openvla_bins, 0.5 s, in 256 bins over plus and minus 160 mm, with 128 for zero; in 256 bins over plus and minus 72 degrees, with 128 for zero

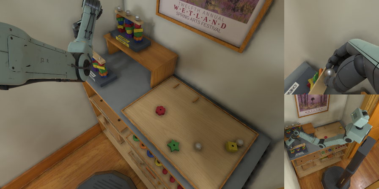R -337 -301 909, -2 64 77, -76 -51 40, 18, tips 19 38 148, 31 75 150, 8 75 149, -13 49 74. Base. Camera 678, 0 -64 -76

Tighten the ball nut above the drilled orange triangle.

127 128 128 129 172 180 7 127 124 129 128 130 128 128 129 128 128 130 123 128 128 128
